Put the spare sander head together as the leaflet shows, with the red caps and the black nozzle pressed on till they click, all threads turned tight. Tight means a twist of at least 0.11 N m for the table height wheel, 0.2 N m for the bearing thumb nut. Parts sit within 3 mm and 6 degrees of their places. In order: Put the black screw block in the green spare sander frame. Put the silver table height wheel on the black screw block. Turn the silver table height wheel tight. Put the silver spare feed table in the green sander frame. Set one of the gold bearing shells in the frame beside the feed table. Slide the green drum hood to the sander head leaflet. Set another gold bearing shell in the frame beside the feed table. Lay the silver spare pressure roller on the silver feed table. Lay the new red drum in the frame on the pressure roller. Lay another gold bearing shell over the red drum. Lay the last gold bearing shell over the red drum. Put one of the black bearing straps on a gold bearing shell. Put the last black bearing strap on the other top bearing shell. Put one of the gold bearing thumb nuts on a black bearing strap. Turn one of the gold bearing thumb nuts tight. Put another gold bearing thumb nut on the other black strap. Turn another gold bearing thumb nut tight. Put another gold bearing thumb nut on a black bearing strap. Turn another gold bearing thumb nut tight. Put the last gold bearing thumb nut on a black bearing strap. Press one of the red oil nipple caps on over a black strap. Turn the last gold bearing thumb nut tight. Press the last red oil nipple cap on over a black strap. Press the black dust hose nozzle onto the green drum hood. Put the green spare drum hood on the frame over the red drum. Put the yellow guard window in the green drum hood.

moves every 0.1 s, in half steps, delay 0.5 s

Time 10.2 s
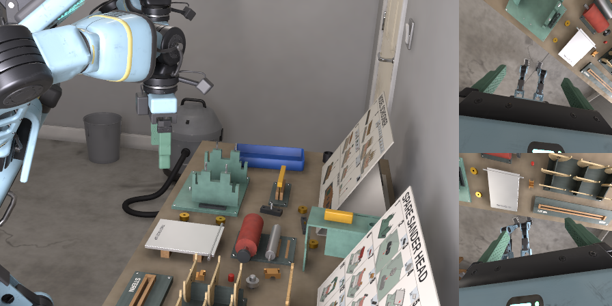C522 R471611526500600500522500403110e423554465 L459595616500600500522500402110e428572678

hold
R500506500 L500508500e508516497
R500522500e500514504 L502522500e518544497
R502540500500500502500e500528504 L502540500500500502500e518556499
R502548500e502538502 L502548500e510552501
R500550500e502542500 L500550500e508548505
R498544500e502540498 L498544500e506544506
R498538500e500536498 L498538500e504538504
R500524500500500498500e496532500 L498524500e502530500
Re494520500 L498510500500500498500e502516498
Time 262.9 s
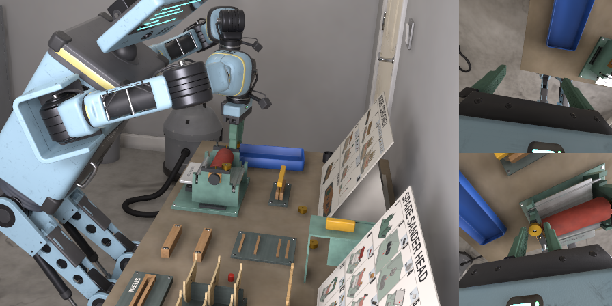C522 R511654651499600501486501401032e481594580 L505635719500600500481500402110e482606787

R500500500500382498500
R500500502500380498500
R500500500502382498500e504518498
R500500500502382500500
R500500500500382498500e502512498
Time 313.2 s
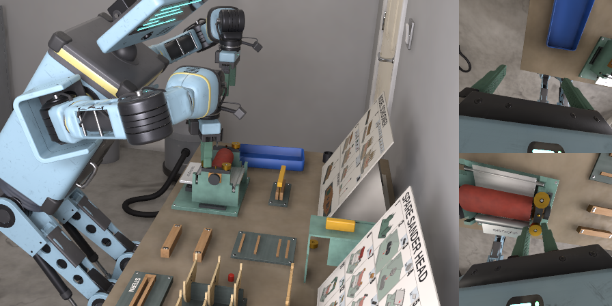C522 R491654616500600501489501401024e461598544 L505635719500600500481500402110e482606787

R500502498500618502500
R500502498500610502500e494480506
R500502498500570502500
hold
hold
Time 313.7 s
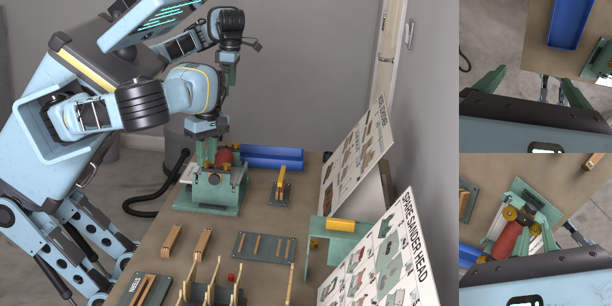C522 R491654616500600501406501467024e459592545 L505635719500600500481500402110e482606787

hold
R500500500500500500500
hold
hold
hold
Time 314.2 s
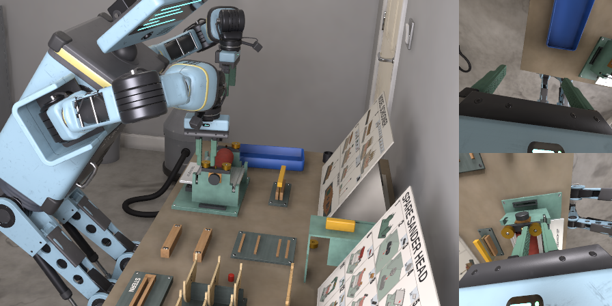C522 R491654616500600502400500509024e458589546 L505635719500600500481500402110e482606787

R500500500500500500514
R500500500500500500509
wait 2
R500500500500480500500
R500500498498436500500
R502500498500400498500e506520496
R500502500500388498500
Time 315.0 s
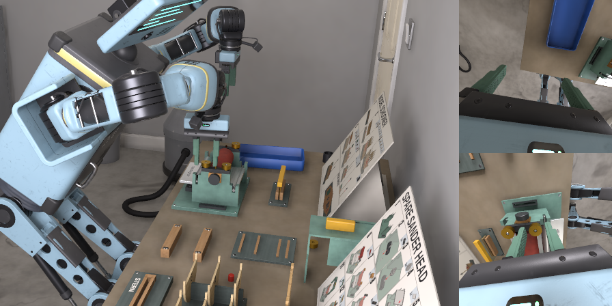C522 R491654616500600502400500509033e458589546 L505635719500600500481500402110e482606787

R500502500500386498500
R500500500500384500500e506518498
R500500500500386500500
R500500500498386498500
R500500500500386498500e506518498
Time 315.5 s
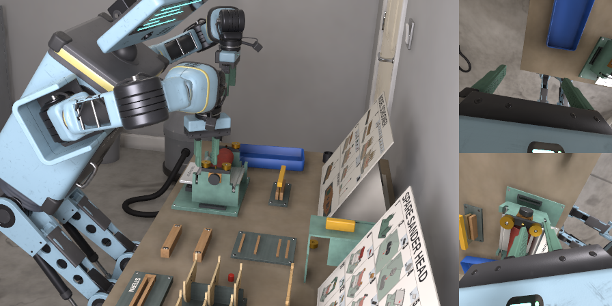C522 R492654616501600502415501448033e460593545 L505635719500600500481500402110e482606787

R500500500500384498500
R500500500500384498500
R500502500500386498500e506518502
R500500500500386498500
R500500500498386498500e506512504
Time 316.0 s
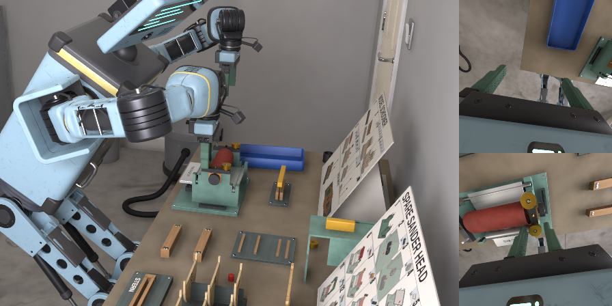C522 R491654616500600502506502400033e461598544 L505635719500600500481500402110e482606787

R500500500498384498500
R500500502500384498500
R500500500500384498500e504516500
R500500500500386498500
R500500500500386498500e502510500
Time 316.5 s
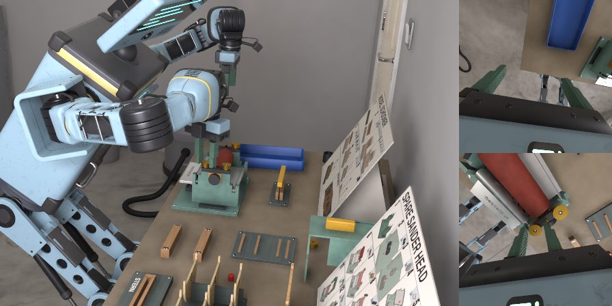C522 R491654615500600501595500469033e462603543 L505635719500600500481500402110e482606787

R500502500498386498500
R500500500498384498500
R500500500500384498500e504512504
R500500500500386500500
R500500500500386498500
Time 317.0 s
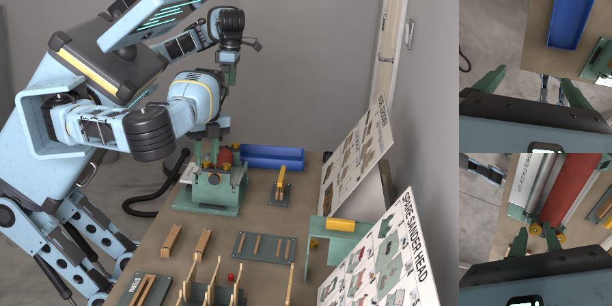C522 R491654616500600502572499570033e464607543 L505635719500600500481500402110e482606787

R500500500500384498500e504512504
R500500500500384498500
R500500500500404498467
R500500500500448500500
hold
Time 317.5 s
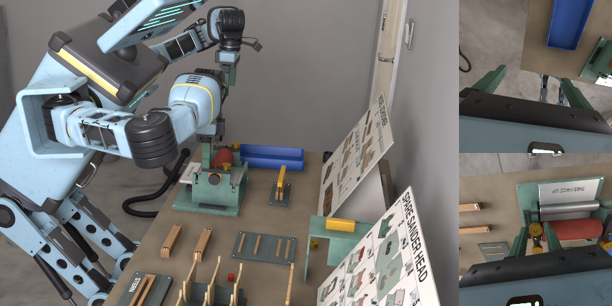C522 R491654616500600502482498598033e465612544 L505635719500600500481500402110e482606787

hold
hold
hold
R500500500500532500500
R500500500500566500500e496484498
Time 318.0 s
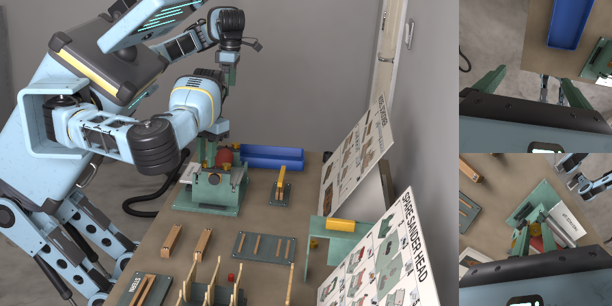C522 R491654616500600502425499566023e466614544 L505635719500600500481500402110e482606787

R500500500500578500500
R500500500500578502500
R500500500500578502500
R500500500500578502500
R500500500500576500500e498488498
R500500500500576500500
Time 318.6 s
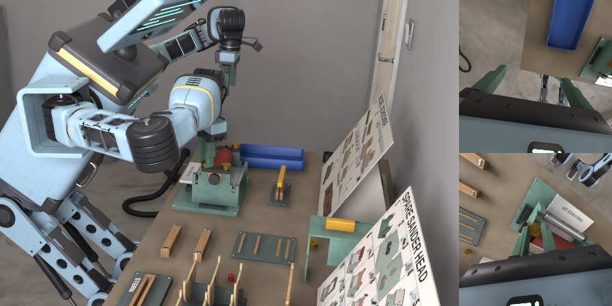C522 R491654616500600501456499590023e465612544 L505635719500600500481500402110e482605787

R500500500500578502500
R500500500500578502500e496486498
R500500500500578502500
R500500500500578500500
R500500500500578502500
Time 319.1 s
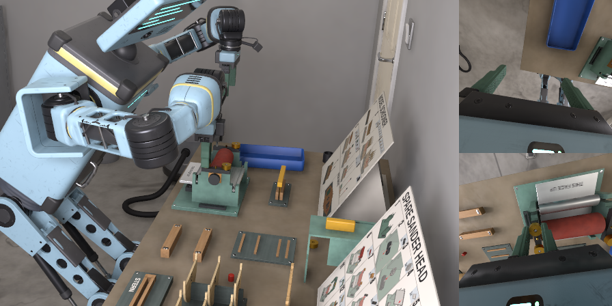C522 R491654616500600501534499594023e465610543 L505635719500600500481500402110e482606787

R500500500500578502500e496486498
R500500500500578502500
R500500500500578502500
R500500500500578502500e496488498
R500500500500578502500
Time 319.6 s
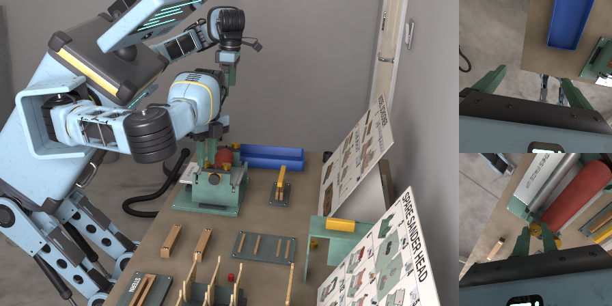C522 R491654616500600502588500547023e464608543 L505635719500600500481500402110e482606787

R500500500500578502500
R500500500500578502500e496486500
R500500500500578502500
R500500500500578502500
R500500500500576502500
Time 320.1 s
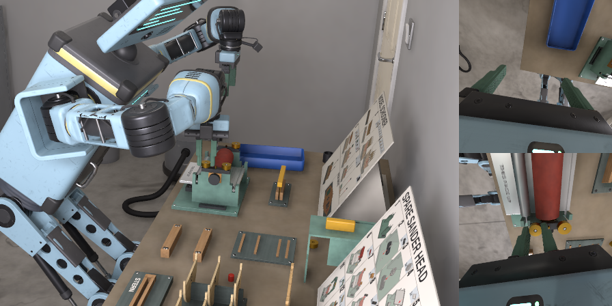C522 R491654616500600502598500482023e463604543 L505635719500600500481500402110e482606787

R500500500500578502500e496486500
R500500500500578500500
R500500500502578500500
R500500500502578500500e494486500
R500500500500578502500
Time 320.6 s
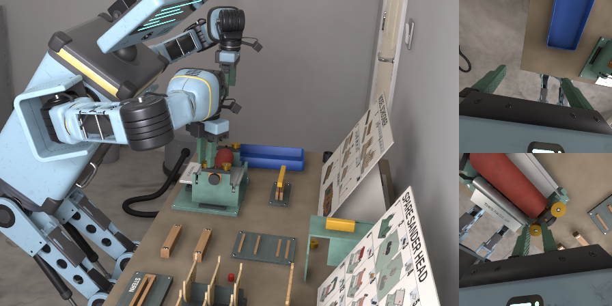C522 R491654616500600501561501421023e462601544 L505635719500600500481500402110e482606787

R500500500500578502500
R500500500500578502500
R500500500500578500500e494482502
R500500500500578500500
R500500500500578502500
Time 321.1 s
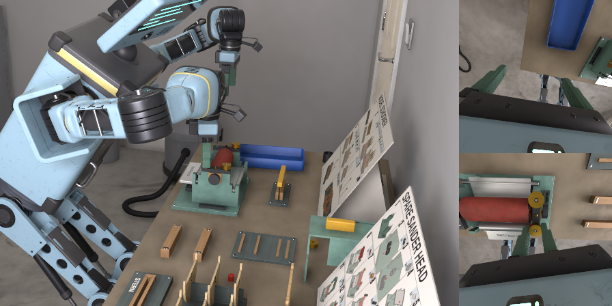C522 R491654616500600501492501400023e461597544 L505635719500600500481500402110e482606787

R500500500500480500500e500500500
hold
hold
hold
hold
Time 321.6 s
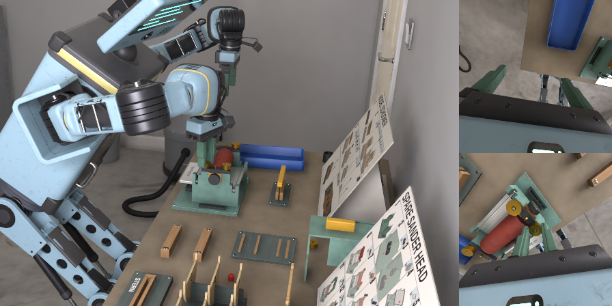C522 R491654616500600501429501429024e460594545 L505635719500600500481500402110e482606787

R500500500500512500500
R500500500500522500500
R500500500500520500500
hold
hold
R500500500500502500515
